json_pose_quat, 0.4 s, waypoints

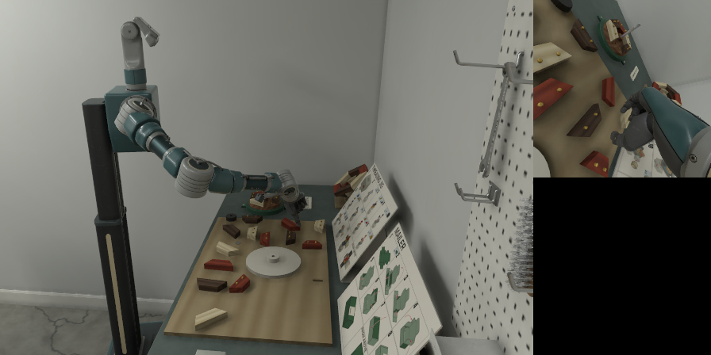R 614 -198 948, 36 -2 -93, 9 100 1, 25, tips 15 19 124, 15 75 125, 6 43 74, -10 40 66, -21 39 59. Base. Camera 328 -1614 1648, 11 93 -35, 99 -12 0
{"arm": {"position": [0.614, -0.198, 0.948], "rotation": [0.183, 0.044, 0.982, -0.004], "gripper": 0.025, "thumb": [0.015, 0.019, 0.124], "index": [0.015, 0.075, 0.125], "middle": [0.006, 0.043, 0.074], "ring": [-0.010, 0.040, 0.066], "little": [-0.021, 0.039, 0.059]}, "base": [0.000, 0.000, 0.000]}

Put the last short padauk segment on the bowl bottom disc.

{"arm": {"position": [0.641, -0.266, 0.924], "rotation": [0.191, 0.067, 0.979, -0.012], "gripper": 0.026, "thumb": [0.014, 0.019, 0.124], "ring": [-0.010, 0.041, 0.065]}}
